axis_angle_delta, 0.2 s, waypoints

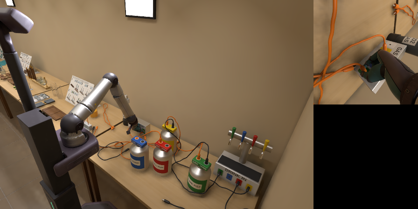R 623 28 835, 62 -43 -66, 6 86 -50, 3, tips 17 34 124, 17 59 125, 7 45 63, -10 43 56, -22 42 50. Base. Camera -298 -850 1809, 69 54 -49, 63 -78 1

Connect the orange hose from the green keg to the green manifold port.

position: 0.3 -0.1 0.2; rotation: 0.07 -1.00 0.00 0.6; gripper: 0.0; thumb: 0.1 1.0 -0.3; index: 0.1 -0.9 -0.3; middle: 0.0 -0.1 0.0; ring: 0.0 0.0 0.0; little: 0.1 0.0 0.0
base: 0.0 0.0 0.0
